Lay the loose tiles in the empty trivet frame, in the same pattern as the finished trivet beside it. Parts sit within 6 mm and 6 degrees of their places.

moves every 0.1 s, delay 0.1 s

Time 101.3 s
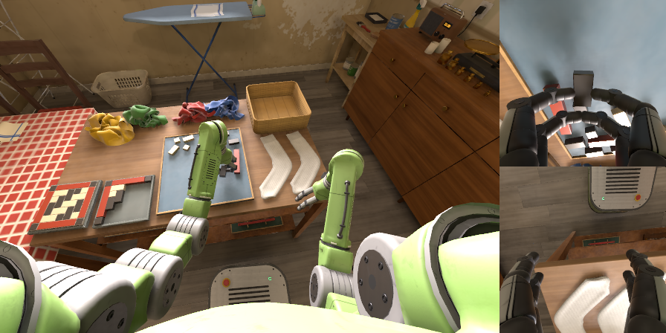C557 R563668319500600500400500492126t518426647i518574647m482574647r482426647e546629247 L466672361501599514400500508020t518518631i518482631m482493630r482505630e454634280

L452498489500497500500
L448499489500496501500
L446499489499496501500
L446499489499497501500
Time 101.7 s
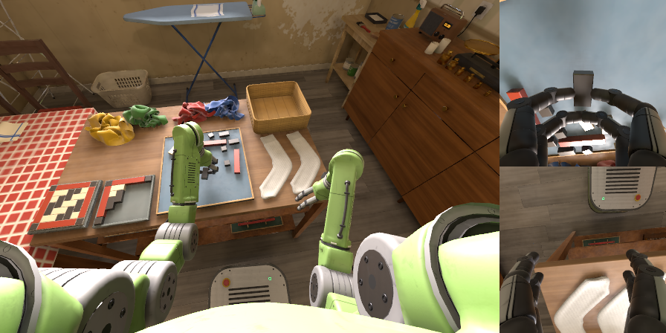C557 R563668319500600500400500492126t518426647i518574647m482574647r482426647e547629248 L448672358500599514400500503020t518517631i518482631m482493630r482505630e449636277

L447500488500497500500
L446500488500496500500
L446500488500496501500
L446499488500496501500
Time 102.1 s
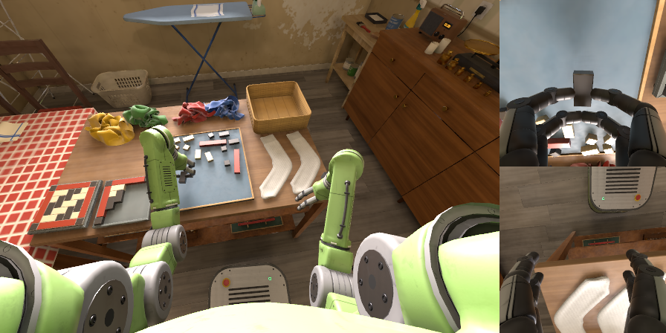C557 R563668319500600500400500492126t518426647i518574647m482574647r482426647e547629248 L424672353500599514400501498020t518517631i518482631m482493630r482505630e441636274

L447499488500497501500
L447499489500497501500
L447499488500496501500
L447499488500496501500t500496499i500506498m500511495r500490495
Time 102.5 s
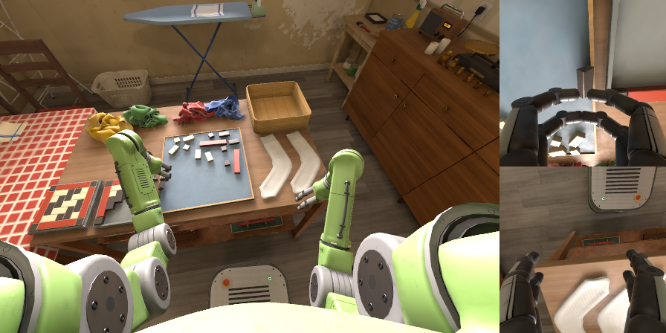C557 R563668319500600500400500492126t518426647i518574647m482574647r482426647e547629248 L401672348499599514400500493005t518511628i518490627m482493630r482505630e434635273

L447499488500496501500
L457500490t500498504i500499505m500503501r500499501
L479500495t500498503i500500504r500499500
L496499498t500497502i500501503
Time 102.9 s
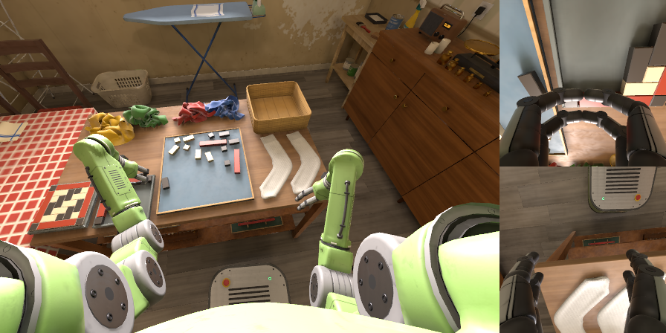C557 R563668319500600500400500492126t518426647i518574647m482574647r482426647e547629248 L382672344499599514401500489000t518509629i518492629m482493632r482506632e425633274

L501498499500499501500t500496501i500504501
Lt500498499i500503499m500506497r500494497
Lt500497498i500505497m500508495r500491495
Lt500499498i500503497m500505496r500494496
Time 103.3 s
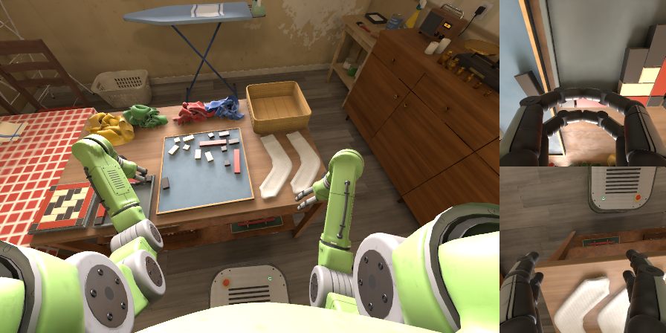C557 R563668319500600500400500492126t518426647i518574647m482574647r482426647e547629248 L381672344498599514401500488000t518506631i518493631m482494632r482506632e424633275

Lt500505500i500496499m500498498r500502498
Lt500514501i500486500m500486499r500514499
Lt500517502i500482501m500481500r500519500
Lt500514501r500517500
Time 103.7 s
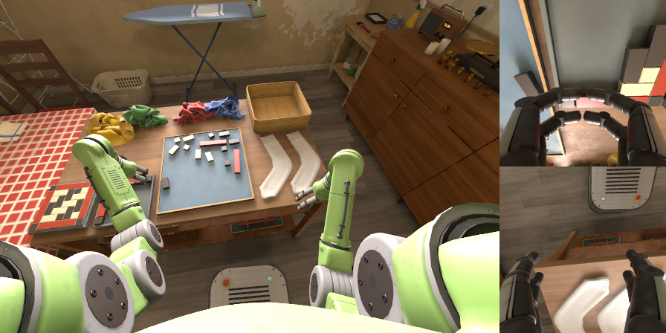C557 R563668319500600500400500492126t518426647i518574647m482574647r482426647e547629248 L381672344498599514401500488013t518515631i518486630m482487630r482512630e425633275

hold
Lm500497500r500503500
hold
Lt500499499
hold
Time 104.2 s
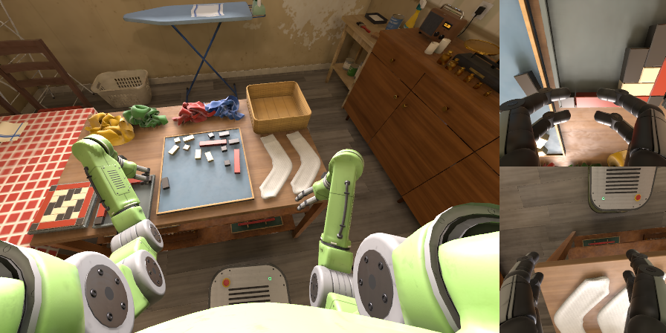C557 R563668319500600500400500492126t518426647i518574647m482574647r482426647e547629248 L381672344498599514401500488034t518525631i518475631m482475631r482525631e425633275

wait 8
L501499499
hold
L501499499
L501499499
hold
hold
L507502500499498500500
L515505501497495499500
L527505502496492499500
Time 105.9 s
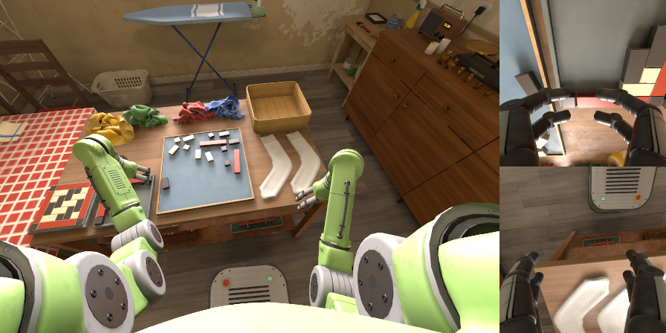C557 R563668319500600500400500492126t518426647i518574647m482574647r482426647e547629248 L383672344498599513401500487033t518525631i518475631m482475631r482525631e425633275

L538503503495489499500
L543504504494488498500
L540506503494489498500
L530507502495491498500
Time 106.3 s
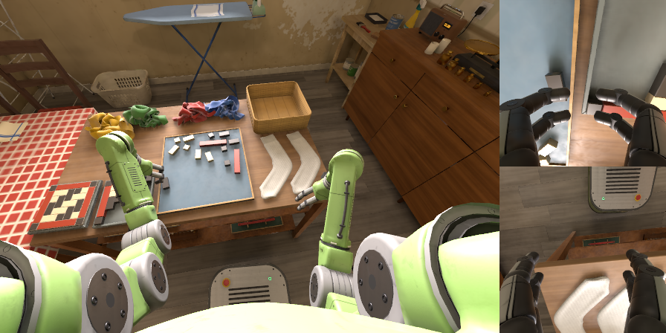C557 R563668319500600500400500492126t518426647i518574647m482574647r482426647e547629248 L397674345498600506404500472033t518525631i518475631m482475631r482525631e431634276

L520506501497493498500
L510504500
hold
L500499499500500500500
